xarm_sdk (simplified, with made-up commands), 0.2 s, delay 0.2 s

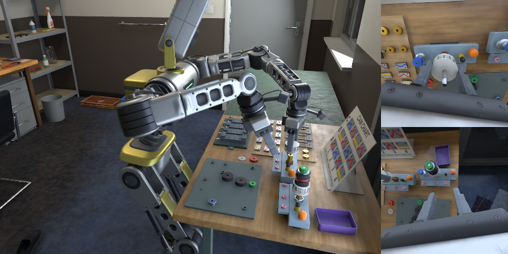R 448 -252 278, 45 12 -88, 26 -97 0, 38. L 509 42 140, 0 0 -100, -23 -97 0, 49. Base. Camera 472 -1044 703, -29 86 -43, 95 32 -2
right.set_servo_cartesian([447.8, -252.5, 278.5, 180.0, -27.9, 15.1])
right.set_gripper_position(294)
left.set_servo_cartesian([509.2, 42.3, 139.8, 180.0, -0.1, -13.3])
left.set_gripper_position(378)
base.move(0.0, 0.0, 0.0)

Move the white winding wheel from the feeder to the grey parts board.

right.set_servo_cartesian([447.5, -252.2, 278.7, 180.0, -27.9, 15.1])
left.set_servo_cartesian([505.0, 41.3, 221.3, 180.0, -0.1, -13.3])
left.set_gripper_position(301)
base.move(-0.1, 0.0, 0.0)
